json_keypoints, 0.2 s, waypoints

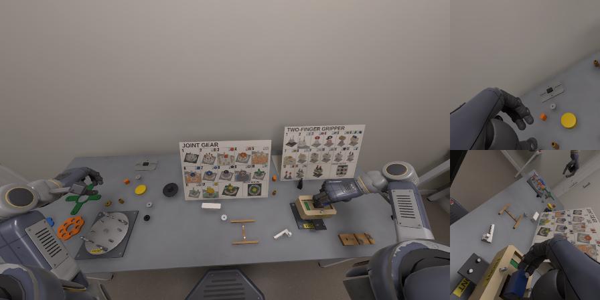R 362 -412 152, 16 8 -98, -1 100 8, 36, tips 15 20 124, 24 71 126, 6 70 125, -10 43 56, -22 41 51. L 411 440 253, 17 3 -98, -97 -17 -17, 18, tips 15 -30 124, 24 -64 125, 6 -63 126, -10 -40 66, -21 -39 59. Base. Head -3 46. Camera 113 -5 726, 69 -3 -72, -5 -100 0
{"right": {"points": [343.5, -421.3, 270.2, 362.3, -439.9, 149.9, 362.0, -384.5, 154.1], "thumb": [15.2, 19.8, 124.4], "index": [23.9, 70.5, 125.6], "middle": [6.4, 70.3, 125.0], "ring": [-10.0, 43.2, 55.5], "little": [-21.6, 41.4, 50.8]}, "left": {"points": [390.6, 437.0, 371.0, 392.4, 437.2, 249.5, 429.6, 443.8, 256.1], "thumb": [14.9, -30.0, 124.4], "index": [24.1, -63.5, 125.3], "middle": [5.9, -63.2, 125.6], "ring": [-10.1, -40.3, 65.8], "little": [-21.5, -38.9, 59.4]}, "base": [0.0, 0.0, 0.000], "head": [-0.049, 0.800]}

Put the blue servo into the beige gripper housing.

{"right": {"points": [343.6, -419.6, 269.6, 362.3, -431.0, 149.9, 362.1, -390.0, 153.0], "thumb": [15.8, 31.6, 122.6], "index": [22.7, 64.9, 124.5], "middle": [6.2, 64.6, 123.1], "ring": [-10.1, 43.5, 55.3], "little": [-21.2, 41.4, 50.7]}, "left": {"points": [390.4, 437.3, 371.1, 392.4, 437.3, 249.6, 429.3, 443.9, 256.2], "thumb": [15.1, -30.1, 124.4], "ring": [-10.2, -39.6, 65.0], "little": [-20.9, -38.2, 58.7]}, "base": [-0.1, 0.2, 0.000]}
